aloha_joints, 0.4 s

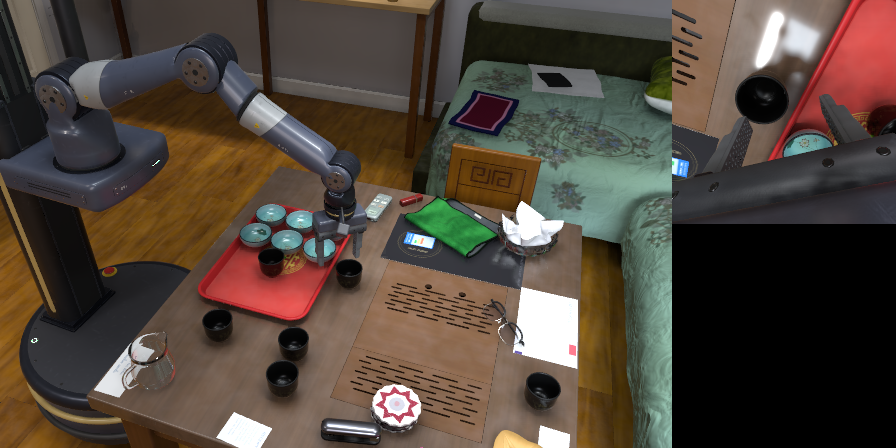R joints -5 78 42 0 61 52, 683 48 85, -1 -1 -100, -73 -68 2, 76. Torso joints 460. Base. Camera 1055 -883 930, -30 74 -60, 92 38 1
[-0.079, 1.368, 0.725, -0.006, 1.063, 0.899, 0.69, 0.460, 0.000, 0.000, 0.000]

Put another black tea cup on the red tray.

[-0.083, 1.445, 0.552, -0.005, 1.151, 0.903, 0.69, 0.460, 0.000, 0.000, 0.000]
